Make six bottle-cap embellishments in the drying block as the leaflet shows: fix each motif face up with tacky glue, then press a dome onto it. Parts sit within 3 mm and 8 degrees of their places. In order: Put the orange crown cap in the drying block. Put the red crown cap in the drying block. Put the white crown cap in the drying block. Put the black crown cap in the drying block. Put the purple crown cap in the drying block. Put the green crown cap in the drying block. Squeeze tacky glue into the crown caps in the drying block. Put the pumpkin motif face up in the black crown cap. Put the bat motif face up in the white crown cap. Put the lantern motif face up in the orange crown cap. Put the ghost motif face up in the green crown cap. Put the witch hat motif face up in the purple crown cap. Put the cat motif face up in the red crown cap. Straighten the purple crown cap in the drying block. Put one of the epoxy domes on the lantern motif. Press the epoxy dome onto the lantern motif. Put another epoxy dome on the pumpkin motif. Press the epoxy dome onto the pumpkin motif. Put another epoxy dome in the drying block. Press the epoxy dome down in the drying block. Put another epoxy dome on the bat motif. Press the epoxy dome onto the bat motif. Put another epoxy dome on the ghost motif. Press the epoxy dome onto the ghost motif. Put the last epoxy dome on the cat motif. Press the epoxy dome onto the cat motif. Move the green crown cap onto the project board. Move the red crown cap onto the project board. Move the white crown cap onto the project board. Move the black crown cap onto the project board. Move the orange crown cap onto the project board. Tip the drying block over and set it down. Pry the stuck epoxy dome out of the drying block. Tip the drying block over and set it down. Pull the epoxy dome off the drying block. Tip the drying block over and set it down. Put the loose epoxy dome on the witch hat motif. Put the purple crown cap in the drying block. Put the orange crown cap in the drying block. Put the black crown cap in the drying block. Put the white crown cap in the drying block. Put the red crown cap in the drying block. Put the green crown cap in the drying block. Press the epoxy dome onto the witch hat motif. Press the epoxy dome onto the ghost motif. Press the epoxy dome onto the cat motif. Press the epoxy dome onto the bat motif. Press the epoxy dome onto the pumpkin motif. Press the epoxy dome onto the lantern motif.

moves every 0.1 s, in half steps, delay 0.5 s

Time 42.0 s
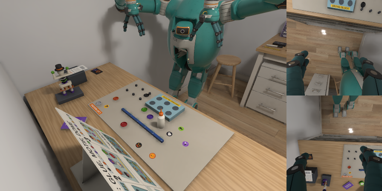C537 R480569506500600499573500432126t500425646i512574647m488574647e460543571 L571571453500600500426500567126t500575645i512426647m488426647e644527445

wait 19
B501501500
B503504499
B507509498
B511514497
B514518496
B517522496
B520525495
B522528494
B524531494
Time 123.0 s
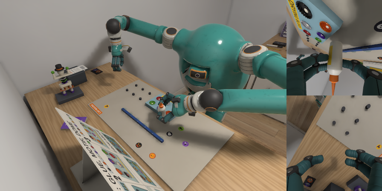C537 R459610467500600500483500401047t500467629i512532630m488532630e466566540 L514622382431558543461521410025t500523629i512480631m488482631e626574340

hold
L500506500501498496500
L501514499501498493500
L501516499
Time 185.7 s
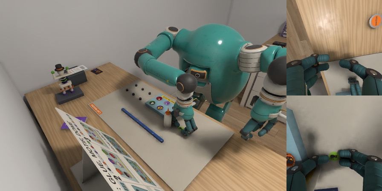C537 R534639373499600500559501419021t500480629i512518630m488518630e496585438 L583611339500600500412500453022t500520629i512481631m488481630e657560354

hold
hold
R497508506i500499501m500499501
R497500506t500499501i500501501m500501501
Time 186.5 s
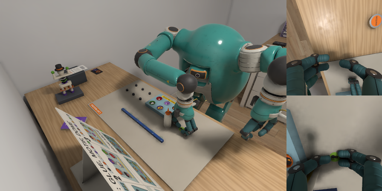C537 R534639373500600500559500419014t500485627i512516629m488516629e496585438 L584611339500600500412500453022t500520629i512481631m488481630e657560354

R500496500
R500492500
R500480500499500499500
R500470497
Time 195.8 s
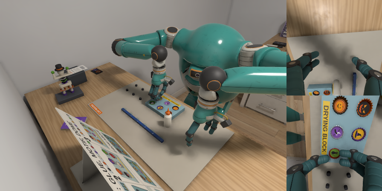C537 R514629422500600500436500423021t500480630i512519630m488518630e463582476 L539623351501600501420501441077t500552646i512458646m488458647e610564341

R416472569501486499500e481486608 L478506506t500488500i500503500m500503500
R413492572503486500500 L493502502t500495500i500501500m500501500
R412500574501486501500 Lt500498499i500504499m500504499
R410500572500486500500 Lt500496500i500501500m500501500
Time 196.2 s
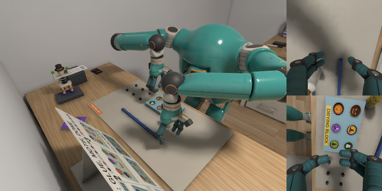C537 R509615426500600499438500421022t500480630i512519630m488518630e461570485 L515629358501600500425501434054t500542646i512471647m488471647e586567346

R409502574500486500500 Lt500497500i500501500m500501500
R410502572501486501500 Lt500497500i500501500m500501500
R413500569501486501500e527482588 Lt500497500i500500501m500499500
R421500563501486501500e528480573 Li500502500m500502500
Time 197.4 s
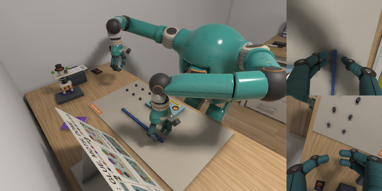C537 R459610467500600500461500408022t500480630i512519630m488518630e465566540 L510630359500600500425500433034t500526645i512475647m488475646e584567347

R523508472500496500500 L534462490500508500500
R544514448500496500500m500507500 L565436484500514500500
R561520426500494500500 L591422479500522500500
R572524414500492500500 L607432477501526499500
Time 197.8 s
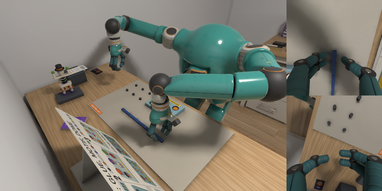C537 R459610467500600500461500408022t500480630i512519630m488519630e465566540 L510630359500600500425500433034t500526645i512475647m488475646e584567347

R575524411500492500500e477522393 L610450477501526499500
R575524411500492500500e486516386 L611474475501528499500
R575524411500492500500 L611492475501528499500
R576526410500494500500 L608500475501526499500
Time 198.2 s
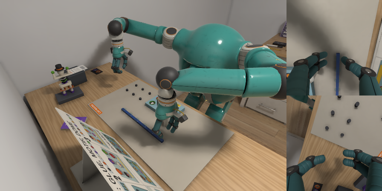C537 R466613459500600500464500407040t500470630i512528631m488528630e460570529 L521620357500600499420500440034t500526645i512475647m488475646e598562344

R575524411497494500500 L598500477501524499500
R575524411497492500500 L573500483500518500500
R575524411499492499500 L546500491500510500500
R572524414499492499500 L521500495
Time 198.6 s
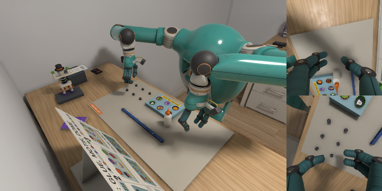C537 R482618439500600501470501405042t500470630i512529631m488529630e457575504 L545611351500600500409500458034t500526645i512475647m488475646e622559342

R567522420500492500500 L506500497501502499500
R550516440
R533510462497498500500e522498465
R515504484497498500500
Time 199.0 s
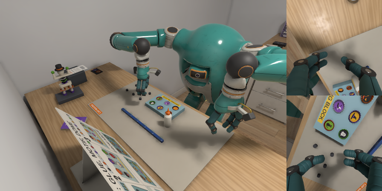C537 R499623419500600501475500403042t500470630i512529631m488529630e462579479 L564611347499600500404499472034t500526645i512475647m488475646e640560346

R503502497
hold
hold
R500514503499500499500
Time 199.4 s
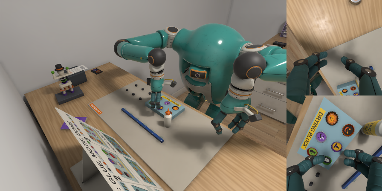C537 R512628404500600501479501402042t500470630i512529631m488529630e470581463 L565611347500600500404500474034t500526645i512475647m488475646e640559346

R502530504
R502530504
R500520503
hold
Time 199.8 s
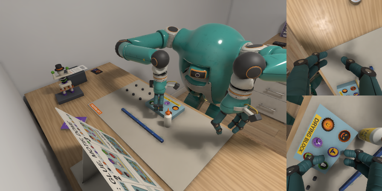C537 R513628402500600500480500402042t500470630i512529631m488529630e470580463 L565611347500600500404500473034t500526645i512475647m488475646e640559346

hold
hold
Rt500511500i500492500m500492500
Rt500514500i500488500m500488500
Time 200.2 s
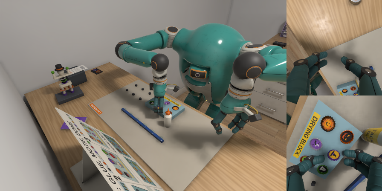C537 R513633403500600500480500402042t500470630i512529631m488529630e469584464 L565611347500600500404500473034t500526645i512475647m488475646e640559346

Rm500492501
Rt500502500i500496500m500499499
Rt500495498i500502499m500498497
Rt500496498i500501499m500497497
hold
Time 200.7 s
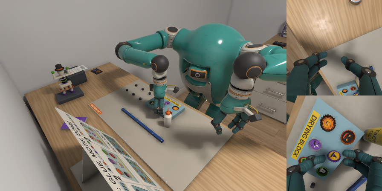C537 R513634403500600500480500402030t500478630i512523630m488526631e469584464 L565611347500600500404500473034t500526645i512475647m488475646e640559346

Rt500502499i500497499m500494498
hold
Rt500502500
Ri500499500
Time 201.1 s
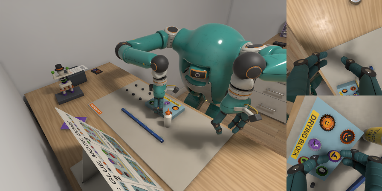C537 R513634403500600500480500402029t500477629i512521630m488526631e469584464 L565611347500600500404500473034t500526645i512475647m488475646e640559346

hold
R500500500
hold
Rt500501500
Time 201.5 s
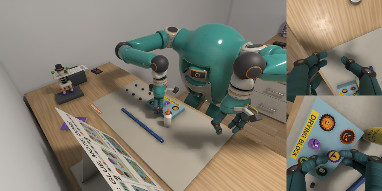C537 R513634403500600500480500402027t500478628i512519629m488526631e469584464 L565611347500600500404500473034t500526645i512475647m488475646e640559346

Rm500495499
hold
Rm500497499 L496502502
R502500504m500499500 L482506505500496500500
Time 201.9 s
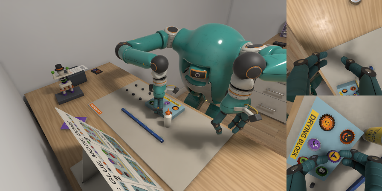C537 R512634403500600500480500402026t500478629i512519629m488525631e469584464 L565611347500600500404500473034t500526645i512475647m488475646e640559346

R503502506t500499500i500501500m500501500 L461514510500490500500
Rt500497500i500503500m500502500 L430524516500482500500
R501498501500500500500t500495500i500504500m500503499 L406534521500476500500
R500482500t500493500i500508500m500504499 L393538523500474500500
R496464504m500504499 L389538525500474500500
R486446515t500496501i500505501m500501500 L389538525499474501500e385514502
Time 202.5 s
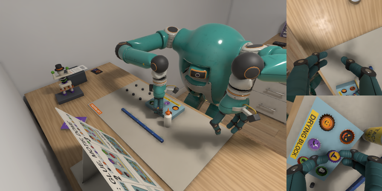C537 R513634403500600500480500402027t500479629i512519630m488526631e469584464 L562612347500600500404500471034t500526645i512475647m488475646e636560345

R473432532i500503501m500499500 L390538526499474501500e391512511
R452428557m500498500 L392536525499474501500
R435434576e463440592 L406534521499478501500
R428448586e464446609 L433526516499484501500
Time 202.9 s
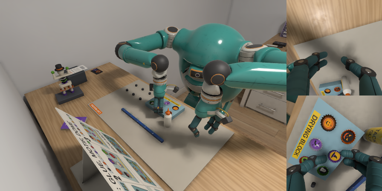C537 R513631403500600500480500402037t500473629i512525630m488530631e469582464 L542619352500600501411501455034t500526645i512475647m488475646e612564341

R426464587 L461512510499490501500
R426484587 L483506503
R425496589
R425500589 L500500500
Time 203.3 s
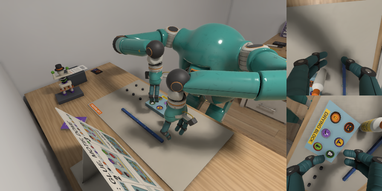C537 R507619411500600499480499402042t500470629i512528630m488530631e465576472 L520626357501600501420501440034t500526645i512475647m488475646e594566343

R426500587
R426500587
R426500587e523484607
R429500584e530480597
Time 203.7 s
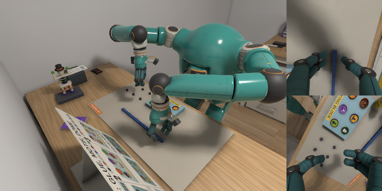C537 R489611432500600499480499402042t500470630i512529631m488529631e458569503 L510630359500600500425500433034t500526645i512475647m488475646e584569346

R437500576
R454500555
R473500532
R488500513
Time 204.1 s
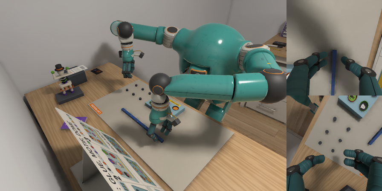C537 R474611450500600499480499402041t500470630i512529631m488529631e459569522 L510630359500600500425500433034t500526645i512475647m488475646e584569346

hold
hold
R511504485 L515482495500502500500
R525508471 L535460492500508500500
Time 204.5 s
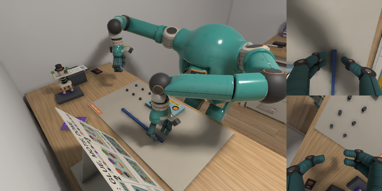C537 R460611467500600499480499402041t500470630i512529631m488529631e466565541 L510630360500600500425500433034t500526645i512475647m488475646e584569346

R545514446500496500500 L565434484501516501500
R561520426 L591422479500522500500
R571522416500496500500e470522403 L605432475500526500500
R574524413500494500500e475518395 L611452475501526499500
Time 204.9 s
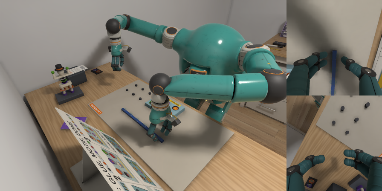C537 R459611467500600499480500402041t500470630i512529631m488529631e466565540 L511630359500600500425500434034t500526645i512475647m488475646e585568346

R575524411500494500500 L612474474501526499500
R575524411500496500500 L611492475501528499500
R573524410499496501500 L607500477501526499500
R573526410499494499500 L600500478501524499500
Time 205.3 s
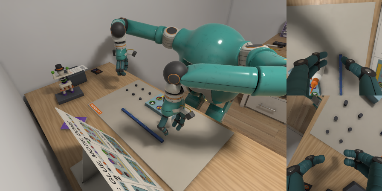C537 R470614454500600500482500402041t500470630i512529631m488529631e459570525 L526616356499600500417499444034t500526645i512475647m488475646e604561342

R575524411499494499500 L576500483501518499500
R574524413499494501500e529510393 L548500490501512499500
R569524414e536506400 L521500495
R565522421499496499500
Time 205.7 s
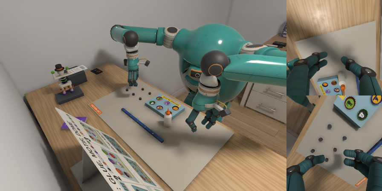C537 R486620435500600500486500401041t500470630i512529631m488529631e457574499 L551611350499600500407499462034t500526645i512475647m488475646e628560343

R550516440499496499500 L500502500499500499500
R531510464 L499500499
R514504483
hold
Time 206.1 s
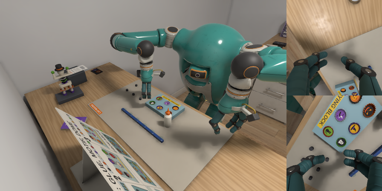C537 R503625415499600500490500401041t500470630i512529631m488529631e464577474 L565611347500600501404500473034t500526645i512475647m488475646e640560346

R500500500
hold
R500502500
R500516500
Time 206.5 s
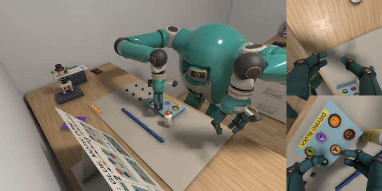C537 R512628404500600500492500400041t500470630i512529631m488529631e469579464 L566611347500600500404500474034t500526645i512475647m488475646e640560346

R500530503
R500528503
R500518500500498500500
R500510500
hold
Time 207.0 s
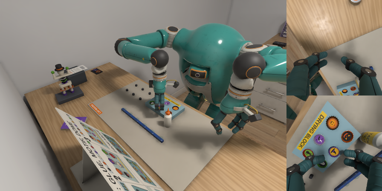C537 R512629403500600500492500400041t500470630i512529631m488529631e469580464 L565611347500600500404500474034t500526645i512475647m488475646e640560346

hold
Rt500509500i500492500m500492500
Rt500512500i500488500m500488500
Rt500511500m500488500
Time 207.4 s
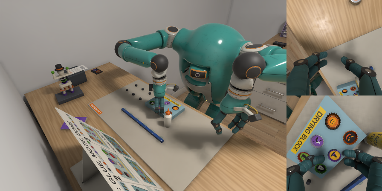C537 R512634403500600500493500400041t500470630i512528630m488529631e469582464 L565611347500600500404500474034t500526645i512475647m488475646e640560346

R501502501t500507500i500495500m500501499
Rt500495500i500500499m500497498
Rt500496499i500498499m500496497
Rt500496499m500494498
Rt500499499
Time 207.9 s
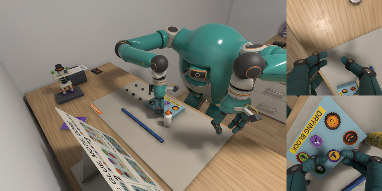C537 R512634403500600499492499400026t500479630i512520631m488525632e469582464 L565611347500600500404500474034t500526645i512475647m488475646e640560346

hold
hold
R500500500500500500500
hold
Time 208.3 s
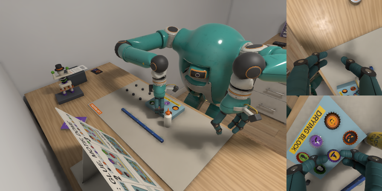C537 R512634403500600500492500400029t500476629i512519630m488526631e469582464 L565611347500600500404500474034t500526645i512475647m488475646e640560346

Rt500502499i500498499m500494498
hold
R500500500t500502500i500498500
hold
hold
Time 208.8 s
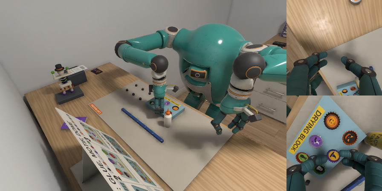C537 R512634403500600499492499400028t500476629i512519630m488524631e469582464 L565611347500600500404500474034t500526645i512475647m488475646e640560346

hold
Rt500501500m500496499 L485506505500496500500
Rt500501500i500499500m500499500 L464512510500492500500
Rt500499500i500501500m500501500 L434524515500484500500
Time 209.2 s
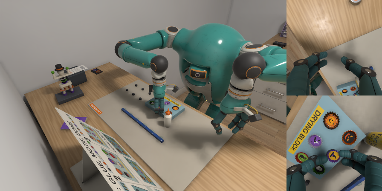C537 R512634403500600499492499400027t500477628i512518630m488524631e469582464 L565611347500600500404500474034t500526645i512475647m488475646e640560346

R501498501t500497500i500503500m500503500 L410532520500478500500
R502486504t500495501i500504500m500504500 L396536523500474500500
R500470506t500495500i500506500m500505500 L392538525500474500500
R489450515t500496500i500508500m500504499 L390540526499474501500e387516501
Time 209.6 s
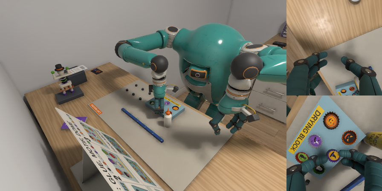C537 R512634403500600500492500400027t500477629i512518630m488524631e469582464 L562612348500600500404500471034t500526645i512475647m488475646e636561345

R477436528t500497500i500507500m500502499 L389540525499474501500e390514509
R456430552 L392536525499474501500
R439432571501500499500 L402534523499476501500
R429444584 L426526518499482501500
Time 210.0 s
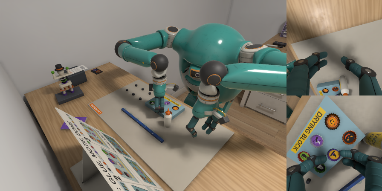C537 R512631404500600500492500400034t500473629i512522630m488527632e469580464 L540620352501600501411501454034t500526645i512475647m488475646e613565341

R426460587 L454516511499488501500
R426480587 L479508505
R428494589e483492615 L494502500
R427500590e493492616
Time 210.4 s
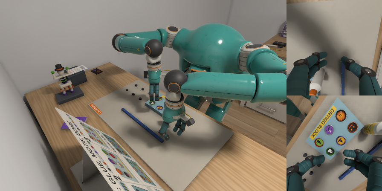C537 R503616414500600499492499400042t500470629i512528630m488529631e463573476 L516628358501600501422501437034t500526645i512475647m488475646e590569344

R425500589e501492616
R426502587
R428502586
R429498584
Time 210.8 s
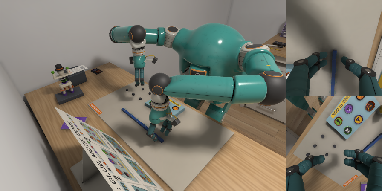C537 R487611434500600499492499400042t500470629i512529630m488529631e458571501 L510630359500600500426500433034t500526645i512475647m488475646e584571346

R435500579
R451500558
R469500536
R485500516
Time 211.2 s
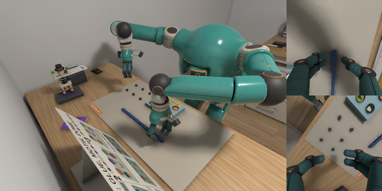C537 R471611453501600499493499400042t500470629i512529630m488529631e460569526 L510630359500600500426500433034t500526645i512475647m488475646e584571346

hold
hold
R511504488 L515482495500504500500
R525508471 L535458492500508500500
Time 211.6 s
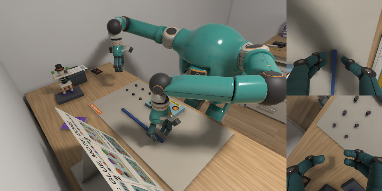C537 R460611467500600499493499400042t500470629i512529630m488529631e465566540 L510630359500600500426500433034t500526645i512475647m488475646e584571346

R545514446e477510446 L566434485500514500500
R560520427 L591424479500522500500
R571522416 L605432475501526499500
R575524411 L611452475501526499500
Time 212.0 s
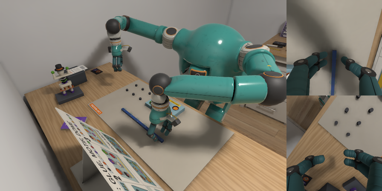C537 R459611467500600500492500400042t500470629i512529630m488529631e466566541 L511630359500600500425500434034t500526645i512475647m488475646e584571346

R575524411 L611474475501526499500
R575524411 L611492475501528499500
R575524411 L608500475501526499500
R574524413e513516386 L598502477501524499500
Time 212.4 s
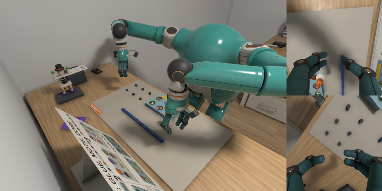C537 R472615452500600500492500400042t500470629i512529630m488529631e459571524 L530614355500600500416500446034t500526645i512475647m488475646e603563342

R574524413e523512387 L573500483500518500500
R574524413e530508394 L545500490500512500500
R571524413e538512398 L521500495
R565522421e541512410
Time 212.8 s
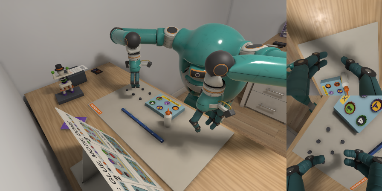C537 R489620432500600500492500400042t500470629i512529630m488529631e457576498 L554611349500600500407500464034t500526645i512475647m488475646e628561343

R549516442
R530508462
R515504484
hold
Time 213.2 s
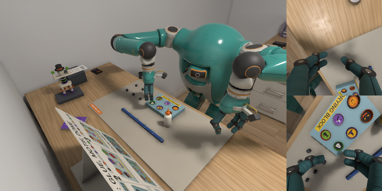C537 R505626412500600501492501400042t500470629i512529630m488529631e464579474 L565611347499600500404499474034t500526645i512475647m488475646e640560346

R500500500
hold
R499502499
R499516501
